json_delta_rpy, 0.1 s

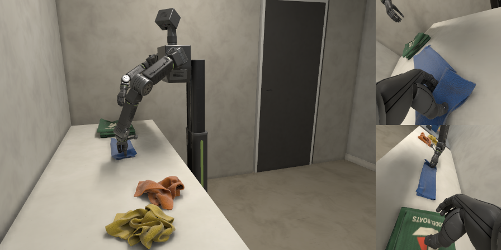R 365 -378 1042, -7 -12 -99, 47 87 -14, 52, tips 12 7 104, 18 72 105, 3 72 105, -11 72 103, -23 74 92. L 415 179 817, 0 -1 -100, 1 100 -1, 30, tips 13 -21 103, 18 -63 105, 3 -64 104, -11 -65 102, -23 -67 92. Base. Camera 483 1747 1372, -28 -93 -24, -96 29 -2

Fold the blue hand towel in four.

{"right": {"grip": 0.66}, "left": {"position": {"x": 0.0, "y": -0.8, "z": 0.1}, "grip": 0.49, "index": {"index_x": 0.0, "index_y": 2.3, "index_z": 0.4}, "middle": {"middle_x": 0.0, "middle_y": 1.2, "middle_z": 0.3}, "ring": {"ring_x": 0.5, "ring_y": 2.4, "ring_z": -0.1}, "little": {"little_x": -0.1, "little_y": 1.8, "little_z": 0.1}}}
